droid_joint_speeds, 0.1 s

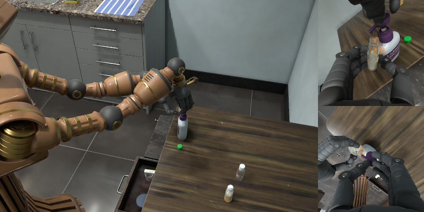R joints 65 -9 48 -9 -105 89, 761 -161 929, 14 -7 -99, 9 -99 8, 4, tips 0 -12 145, 23 11 147, 0 10 146, -23 11 147. L joints 51 -14 40 46 -58 -8, 791 -106 858, 41 -78 -47, -87 -19 -45, 19, tips 0 23 144, 23 -14 146, 0 -14 146, -23 -12 147. Torso joints 664. Camera 131 -1068 1931, 36 65 -67, 87 -49 -1

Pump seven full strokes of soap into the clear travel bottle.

[0.04, 0.01, 0.00, 0.01, -0.04, 0.00, 0.93, 0.000, 0.000, 0.000, 0.000, 0.000, 0.000, 0.000, 0.000, 0.000, 0.000, 0.000, 0.000, 0.04, -0.01, -0.06, 0.00, 0.03, -0.01, 0.96, 0.000, 0.000, 0.000, 0.000, 0.000, 0.000, 0.000, 0.000, 0.000, 0.000, 0.000, 0.000, 0.001]
